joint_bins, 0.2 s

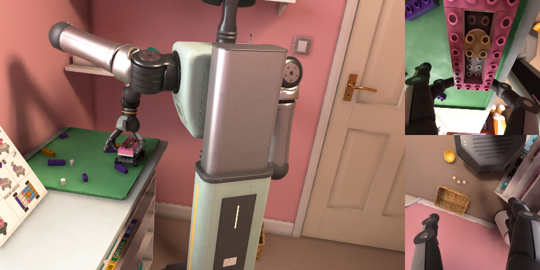R joints -13 3 -15 129 -1 -115 -74, 348 -157 7, 0 0 -100, 0 100 0, 126, tips 0 -75 145, 23 74 147, 0 74 147, -23 74 147. L joints 107 46 -130 131 -70 1 -128, 328 265 73, -18 11 -98, -46 -89 -1, 58, tips 0 39 139, 23 -82 144, 0 -36 138, -23 -77 145. Torso joints 665. Base. Camera -959 452 716, 85 -34 -39, -33 -94 9

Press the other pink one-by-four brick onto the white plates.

128 128 128 128 128 128 128 255 128 128 128 128 128 128 128 128 128 128 128 128 128 128 128 128 128 128 128 115 128 134 130 128 128 128 128 120 131 128 128 128 128 128 128 128
